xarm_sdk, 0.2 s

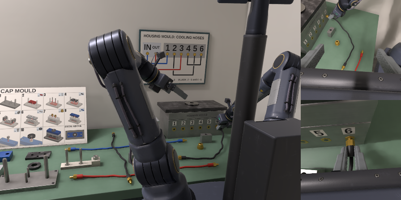R 572 -327 61, 65 0 -76, 0 -100 0, 14. L 355 39 319, 15 -81 -56, -98 -20 3, 110. Base. Camera -525 389 526, 93 -26 -25, -26 -97 4
right.set_servo_cartesian([571.8, -326.9, 61.4, 179.7, -40.9, 0.3])
right.set_gripper_position(109)
left.set_servo_cartesian([354.8, 38.5, 318.9, 177.2, -55.6, -76.3])
left.set_gripper_position(850)
base.move(0.0, 0.0, 0.0)

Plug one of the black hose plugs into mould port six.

right.set_servo_cartesian([579.4, -327.2, 62.3, 179.8, -41.3, 0.4])
right.set_gripper_position(0)
left.set_servo_cartesian([354.5, 38.5, 319.0, 177.2, -55.6, -76.3])
base.move(0.2, -0.2, 0.0)
